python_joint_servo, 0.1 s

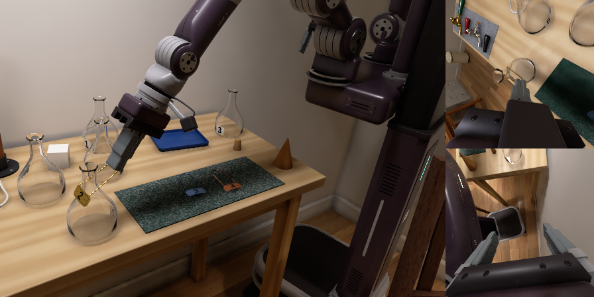R joints 4 -7 17 141 42 39 59, 266 -106 226, 1 42 -91, 99 -13 -5, 94. L joints 78 51 3 85 3 7 -77, 183 773 129, 12 53 -84, 10 -85 -52, 0. Torso joints 678. Base. Camera -332 1117 477, 55 -70 -45, -75 -65 10
right.servo_j([0.064, -0.128, 0.292, 2.459, 0.737, 0.677, 1.023])
right.gripper.move(0.094)
left.servo_j([1.365, 0.892, 0.061, 1.488, 0.046, 0.123, -1.344])
left.gripper.move(0.000)
torso.move(0.678)
base.move(0.000, 0.000, 0.000)

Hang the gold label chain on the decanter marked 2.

left.servo_j([1.364, 0.891, 0.060, 1.488, 0.040, 0.126, -1.337])
left.gripper.move(0.011)
